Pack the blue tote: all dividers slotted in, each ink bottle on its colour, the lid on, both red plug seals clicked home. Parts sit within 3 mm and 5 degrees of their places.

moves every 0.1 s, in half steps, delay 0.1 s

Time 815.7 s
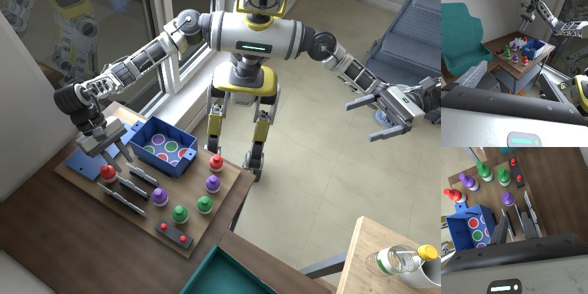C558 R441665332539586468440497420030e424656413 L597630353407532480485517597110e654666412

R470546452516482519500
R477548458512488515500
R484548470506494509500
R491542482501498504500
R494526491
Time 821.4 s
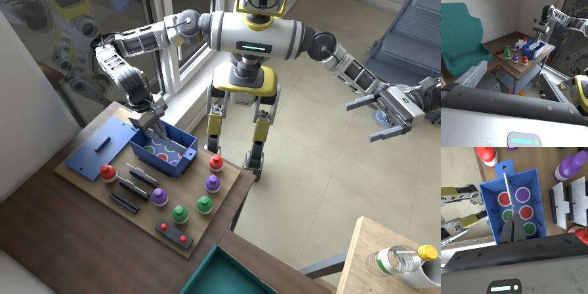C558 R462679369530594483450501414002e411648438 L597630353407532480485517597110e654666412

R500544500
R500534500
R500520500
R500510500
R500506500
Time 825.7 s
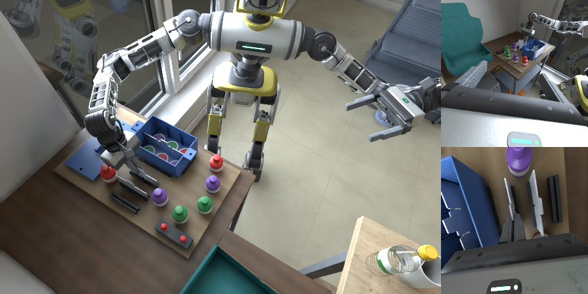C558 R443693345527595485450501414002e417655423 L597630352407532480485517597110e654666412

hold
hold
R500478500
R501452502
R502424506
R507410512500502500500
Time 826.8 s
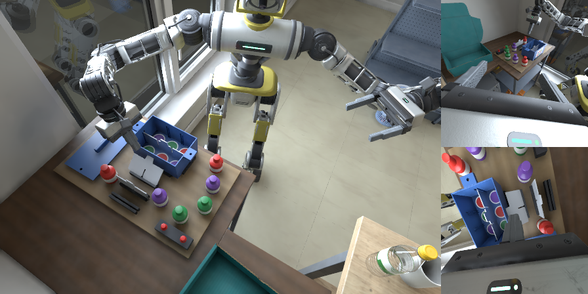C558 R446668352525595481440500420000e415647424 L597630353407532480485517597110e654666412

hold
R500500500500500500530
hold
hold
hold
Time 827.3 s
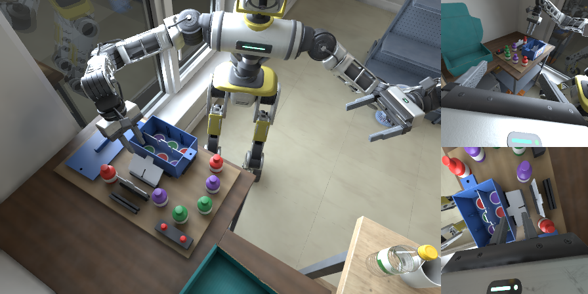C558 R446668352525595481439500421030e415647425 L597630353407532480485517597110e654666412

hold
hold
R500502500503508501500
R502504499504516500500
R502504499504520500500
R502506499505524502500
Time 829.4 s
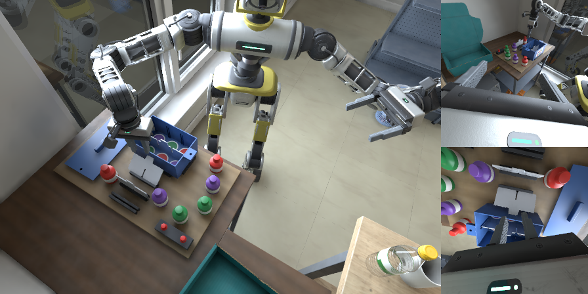C558 R448674353505600494401506515030e417643418 L597630352407532480485517597110e654666412

R503504503509536501512
R503504503509536501500e506492489
R503508503509532501500e503484492
R507522502507520502500e501490497
R508532499503508501500e500502500
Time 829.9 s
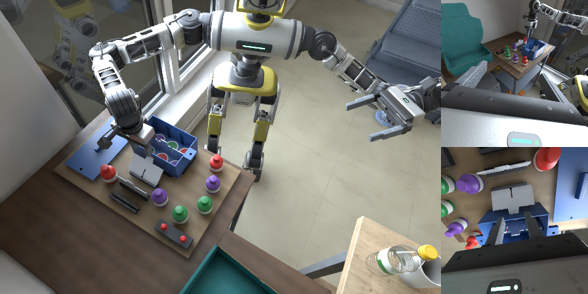C558 R449676353502600501412501547042e418639416 L597630353407532480485517597110e654666412

R506524500
hold
hold
hold
R503520501
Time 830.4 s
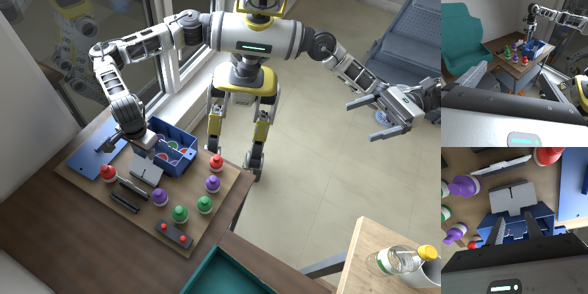C558 R450680353502600503414500550042e418640416 L597630353407532480485517597110e654666412

R503538503501500497497
R503544501
R500538500500500500497
R503530501
R501518502
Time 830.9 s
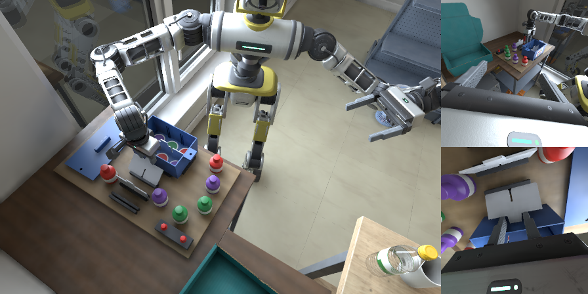C558 R450689354503600503414501550036e418643417 L597630352407532480485517597110e654666412

R500508500
hold
hold
R500500500500500500497
R500500500500500500496
hold
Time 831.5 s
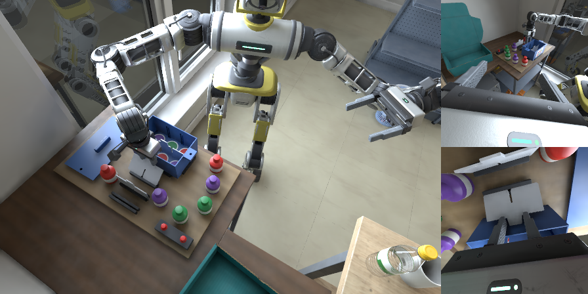C558 R450691354503600503414501550035e418644417 L597630352407532480485517597110e654666412

R500500500500500500497
hold
hold
hold
hold
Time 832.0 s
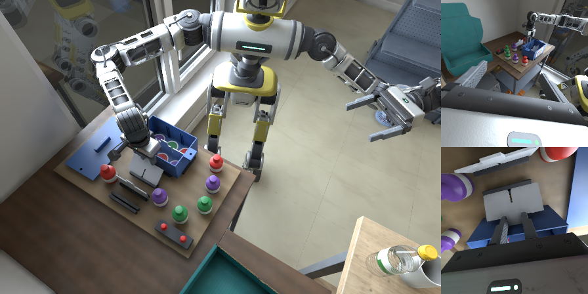C558 R450691354503600503414501550030e418644417 L597630353407532480485517597110e654666412

R499500498504500499500
R497498497506502498500
R496494495506500498500
R495490493507500495497
R496490489509500494496
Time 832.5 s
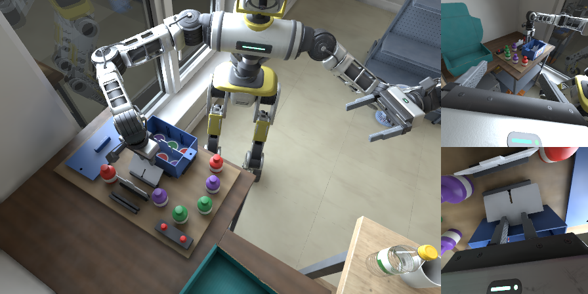C558 R450690353504600506414500551029e419643415 L597630352407532480485517597110e654666412

R493490488510500494500
R494492490509500496497
hold
R499500498500500500497
hold
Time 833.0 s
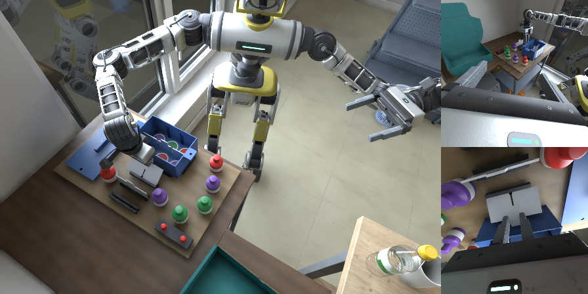C558 R449688351508599514414500551022e421643411 L597630352407532480485517597110e654666412

R500500500500500500497
hold
R500500500500500500497
hold
R500500500500500500497
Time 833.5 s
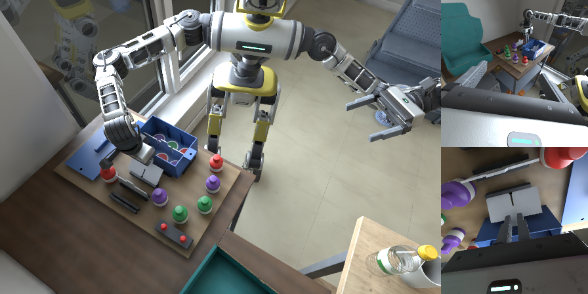C558 R449688351508599513414500551013e421643411 L597630353407532480485517597110e654666412

hold
R500500500500500500497
hold
R500500500499496498528
R497498499497488497500
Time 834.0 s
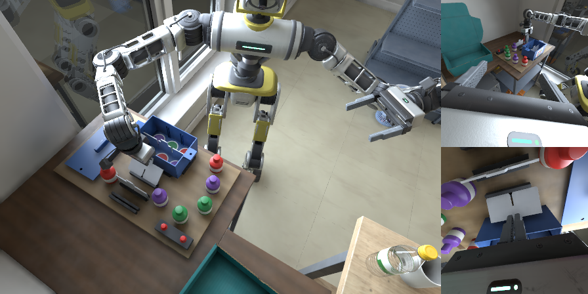C558 R449688351508599513414500551004e421643411 L597630353407532480485517597110e654666412

R495498498494478496500
R493498498491470493500
R491498499488468492500
R491498499488466492500
R493496498490464491500
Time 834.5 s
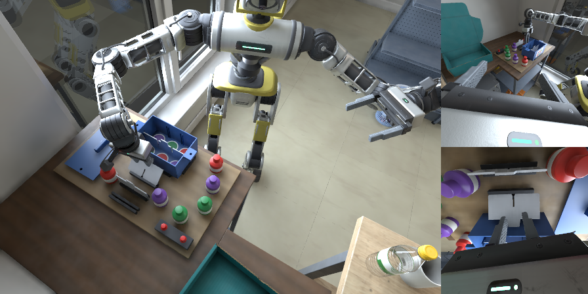C558 R447688350511599509405508531032e420643414 L597630352407532480485517597110e654666412

R493496498490466491500
R493498498490466491500
R494500500489466494500
R493500498488466492510
R494498500490464491500
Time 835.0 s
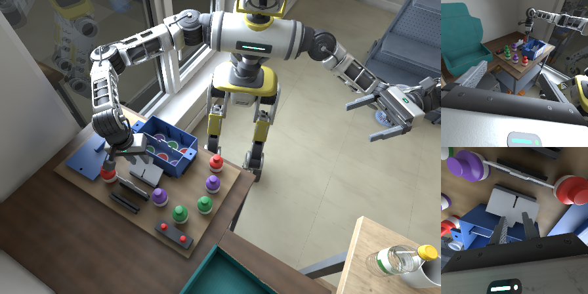C558 R445687350517599503401517497032e418643417 L597630352407532480485517597110e654666412

R494500502490466491500
R494502502488466492500
R494504502488466492500
R497504503491466493500
R495504504491466493500
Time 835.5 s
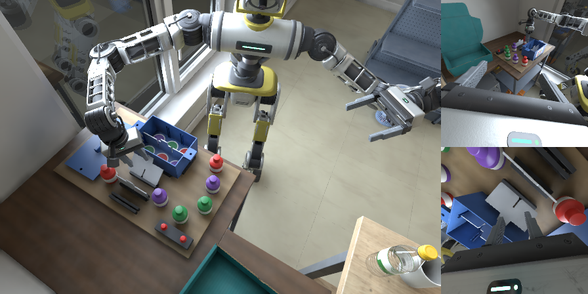C558 R444687350524597500410522463042e416644421 L597630353407532480485517597110e654666412

R495506504490464491500
R495506504488464492500
R498506505488466492500
R498506505490466491500
R496506506490466491500
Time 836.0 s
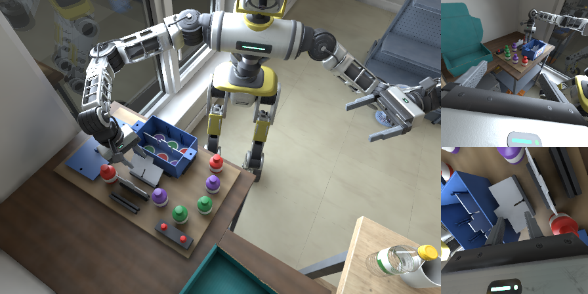C558 R443689352532595499429523433042e415645423 L597630352407532480485517597110e654666412

R496504506491468493500
R497504503491476495500
R499504503495484498500
R499502503499494498500
R500500500
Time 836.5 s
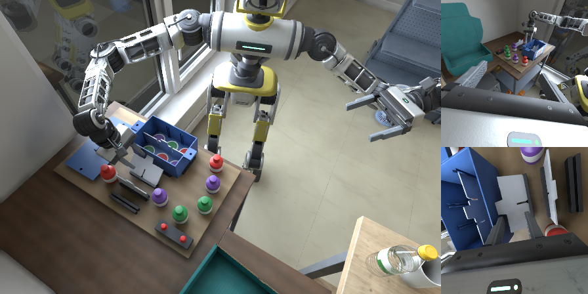C558 R442690353537593501450521416042e415646424 L597630353407532480485517597110e654666412

R502500499500500500500
hold
hold
hold
R498504501
R501510502
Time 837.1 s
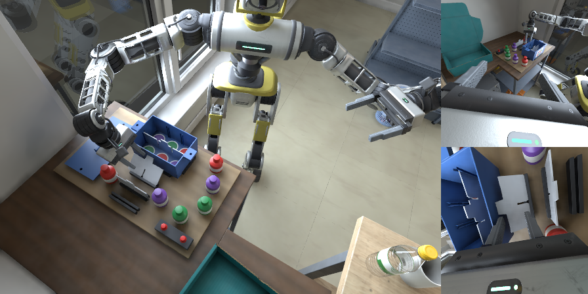C558 R442690353538593501451521416042e415646424 L597630353407532480485517597110e654666412

R501512502
R500512500
R500512500
R500512500
R500512500
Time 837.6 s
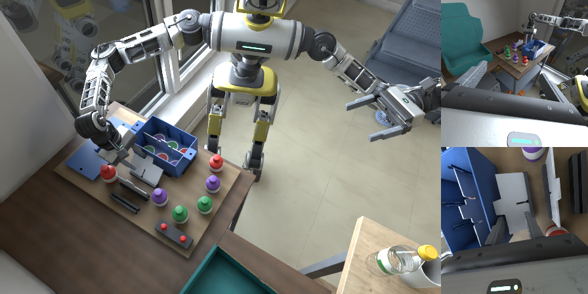C558 R442693353538593501451521416042e415647424 L597630352407532480485517597110e654666412

R500510500
R500506500
hold
hold
R500498496
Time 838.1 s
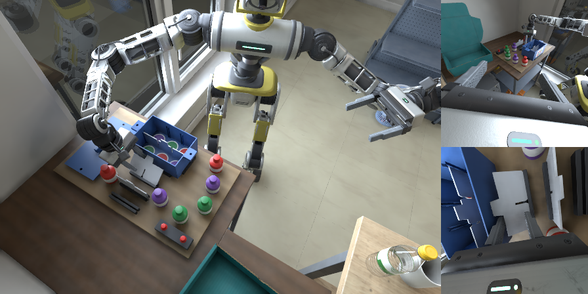C558 R442695353538593501451521416042e415648424 L597630353407532480485517597110e654666412

R502494493499498503500
R501490491495498504500
R498490490493500505500
R494490490491502504500
R494490490491500504500
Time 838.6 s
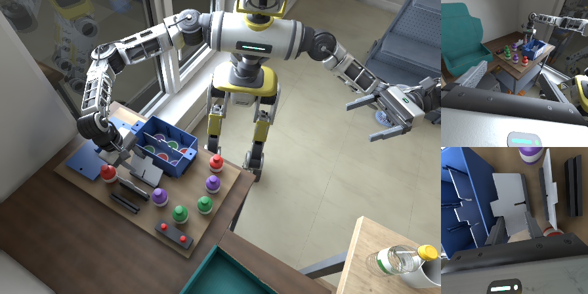C558 R442693351535594498451516415042e415647424 L597630353407532480485517597110e654666412

R493492488490500506500
R492492486488500507500
R493494488490500506500
R493496488491500506500
R493498488491500506500
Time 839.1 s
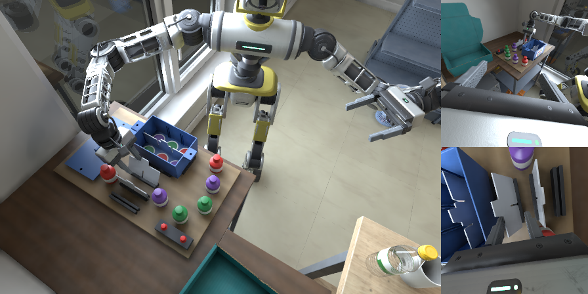C558 R440691348530595488450505414042e414646425 L597630353407532480485517597110e654666412

R494498491493500505497
R495502498496500501496
R497506503
R498508505500500500497
R501508504
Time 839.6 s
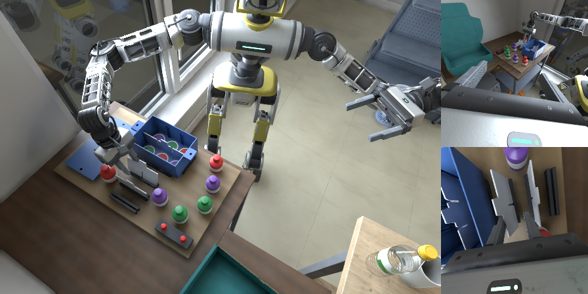C558 R438691347527595484450500413035e414646426 L597630353407532480485517597110e654666412

R501506502500500500497
R500506500
R500504500500500500497
hold
R500500500500500500497
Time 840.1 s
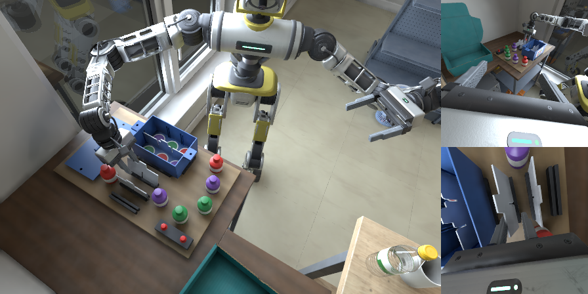C558 R438693347527595484450500413029e413647427 L597630352407532480485517597110e654666412

hold
R500498500500500500497
hold
R500500500500500500497
hold
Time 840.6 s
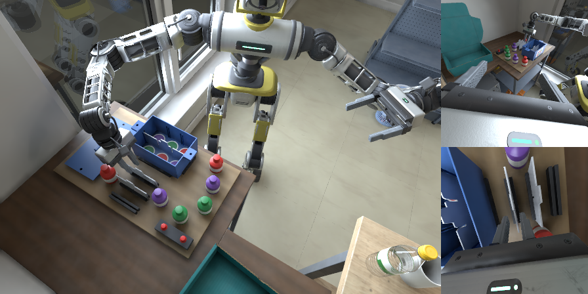C558 R438693347527595484450500413020e413647427 L597630353407532480485517597110e654666412

R500500500500500500497
hold
hold
R505500496
R512500491
R515500490
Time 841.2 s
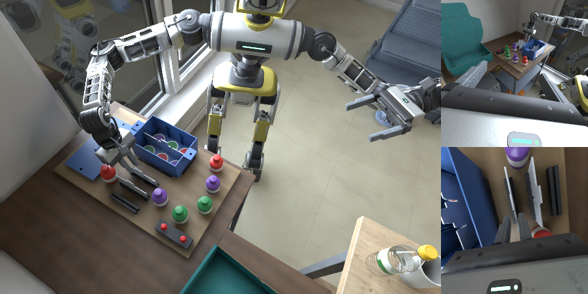C558 R439693347527595484450500413017e414647427 L597630353407532480485517597110e654666412

R515500490
R510500494
R506500498
hold
R500500500499500498483
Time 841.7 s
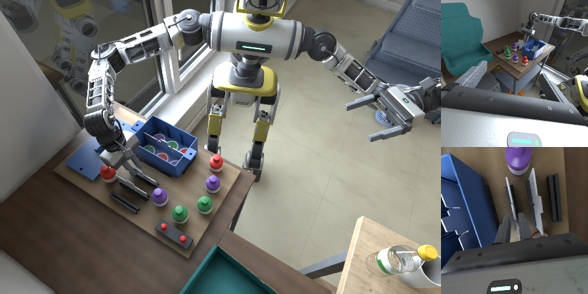C558 R442693345527595485450500413017e415647424 L597630352407532480485517597110e654666412

hold
hold
hold
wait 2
R500476500
R501450502
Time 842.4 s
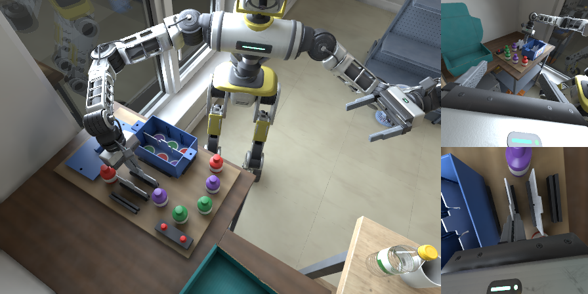C558 R442693345528595484450500413002e415647424 L597630353407532480485517597110e654666412

R504426505
R509412512500502500500
R515414526500506500500e492466507
R518428536500510500500
R516456530500520500500
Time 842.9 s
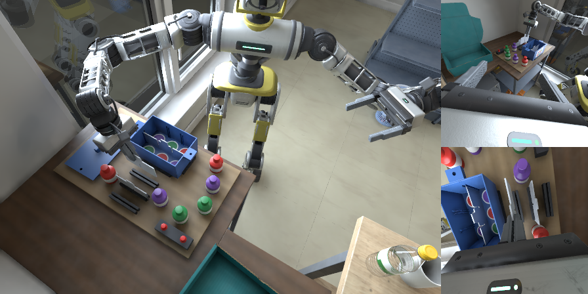C558 R444673348527595483448500415002e414641425 L597630352407532480485517597110e654666412

R509480518502532499500
R506492510502536499500
R506494510500536500500
R505494513500536500500
R506492515500536500500
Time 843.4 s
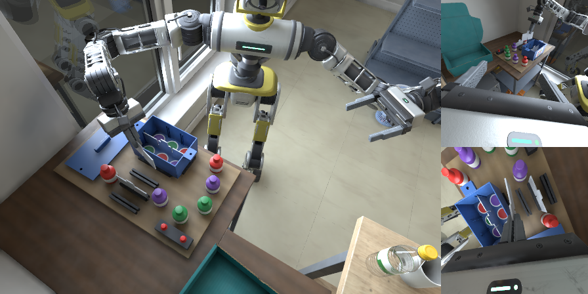C558 R447666353522595477426500432002e411638430 L597630352407532480485517597110e654666412

R506494515500536500500
R508496516500536500500
R507496519500536500500
R508496520500536500500
R511496522500536500500
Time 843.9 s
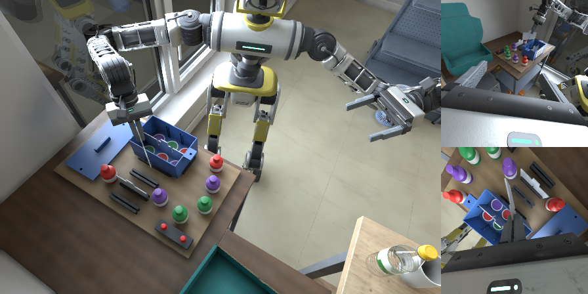C558 R449665358512595471408500461002e410637434 L597630352407532480485517597110e654666412

R511498523500536500500
R510500524500536500500
R509500522500538500500
R508500520500538500500
R510500520500536500500
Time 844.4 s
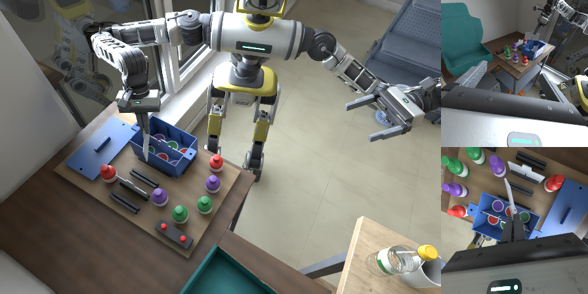C558 R451664364501595468400500496002e410637436 L597630353407532480485517597110e654666412

R507500519500536500500
R507500517502536499500
R506500515502536499500
R504502516500536500500
R505502517500536500500e504492488
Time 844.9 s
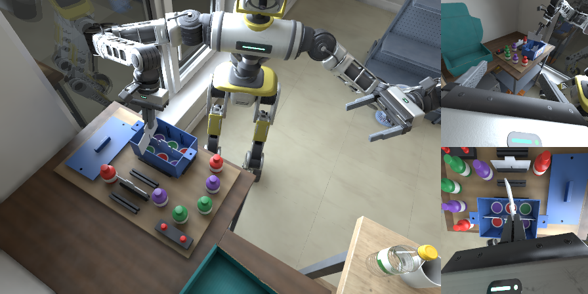C558 R453664369490595470405500530002e410636433 L597630352407532480485517597110e654666412

R508500520500532500500
R515502526500518500500
R517506532500506500500
R511504523
hold
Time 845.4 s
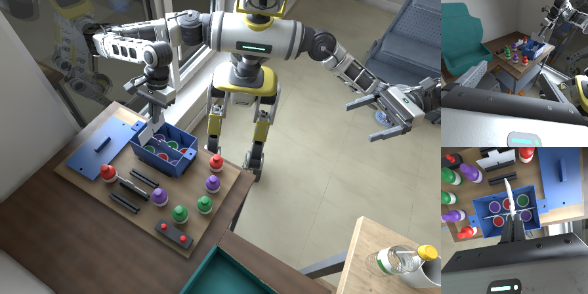C558 R456665376483595472414500551002e411635432 L597630352407532480485517597110e654666412

hold
hold
R500514500
R500526500
R500526500501500497500
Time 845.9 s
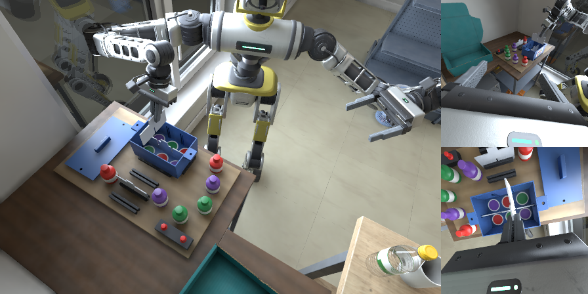C558 R457666377484595472414500550002e410636433 L597630353407532480485517597110e654666412

R500522500
R500524500500500500500
R500528500
R500532500
R500538500
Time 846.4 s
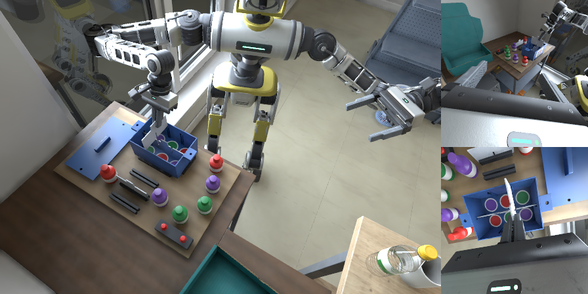C558 R457674377484595473414500551002e410638435 L597630352407532480485517597110e654666412

R500544500
R500550500
R500550500
R500546500
R500534500
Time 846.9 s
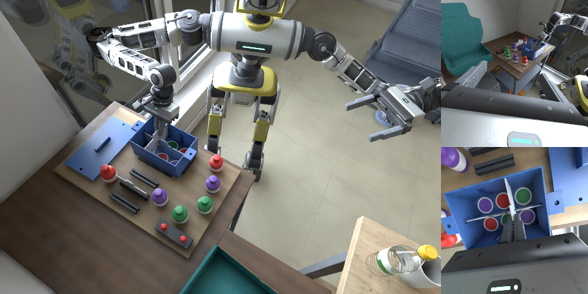C558 R457686377484595473414500551002e410641437 L597630352407532480485517597110e654666412

R500520500
R500510500
R501506502
hold
hold
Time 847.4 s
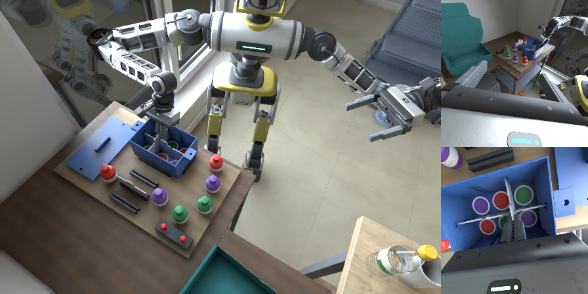C558 R457692377484595472414500551002e410643438 L597630353407532480485517597110e654666412

hold
R500502500500500500514
hold
hold
hold
R500482500
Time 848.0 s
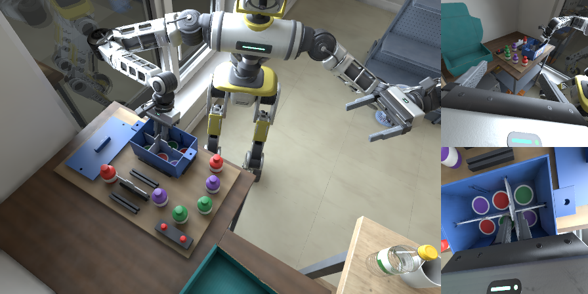C558 R457692377484595472414500551016e410643438 L597630352407532480485517597110e654666412

R500454500
R498428494500498500500
R492414484
R489430478502490499500
R491464478502474499500
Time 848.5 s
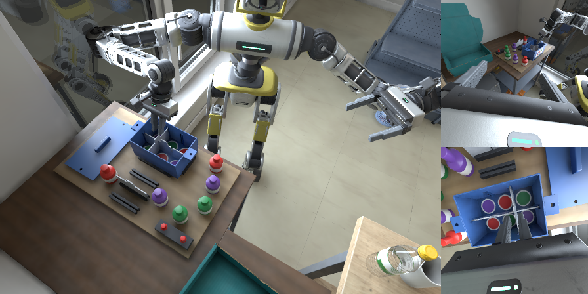C558 R456678375484595472413500550016e410640436 L597630353407532480485517597110e654666412

R490490476500464500514
R486498471498462501500e498492512
R484500465498462501500
R483502464500462500500
R483502464500464500500
